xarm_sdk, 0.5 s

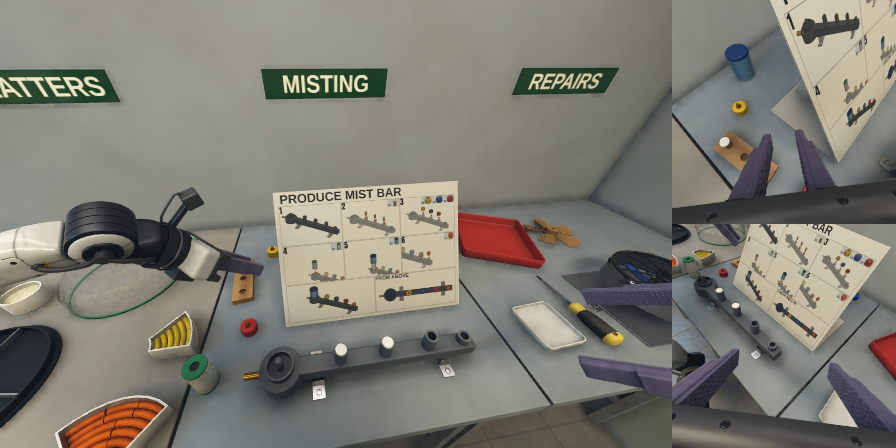R 411 -280 206, 33 65 -69, 89 -46 0, 128. L 444 301 134, 60 -22 -77, -31 -95 3, 33. Base. Head 15 36. Camera 154 23 504, 78 21 -59, 26 -96 0
right.set_servo_cartesian([410.7, -280.1, 205.8, -179.9, -46.7, 62.5])
right.set_gripper_position(850)
left.set_servo_cartesian([444.4, 301.0, 133.5, 177.6, -39.7, -16.7])
left.set_gripper_position(222)
base.move(0.0, 0.0, 0.0)
head.move(15.2, 35.9)

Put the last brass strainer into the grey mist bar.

right.set_servo_cartesian([410.6, -280.1, 205.9, -180.0, -46.7, 62.7])
left.set_servo_cartesian([516.4, 393.0, 102.3, 180.1, -44.2, 7.9])
base.move(-0.2, -0.1, 0.0)
